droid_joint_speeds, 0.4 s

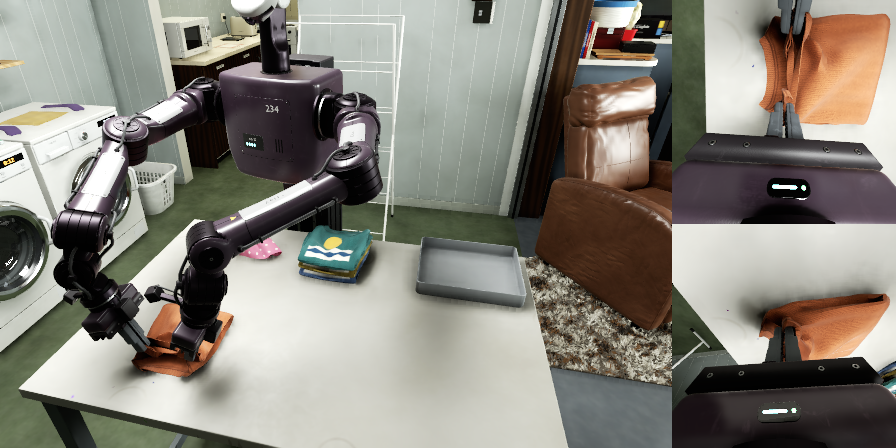R joints 88 1 -114 36 -67 38 29, 612 -29 845, -14 31 -94, -97 -22 7, 3. L joints 88 26 -105 70 -59 17 61, 588 83 845, 1 -34 -94, -97 -22 7, 4. Torso joints 703. Base. Camera 1028 622 1513, -78 -37 -51, -42 91 -1

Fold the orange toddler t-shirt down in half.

[-0.04, -0.09, -0.09, -0.16, 0.03, 0.10, -0.03, 0.96, -0.03, -0.02, -0.01, -0.06, 0.02, 0.01, -0.03, 0.96, 0.000, 0.000, 0.000, 0.000]
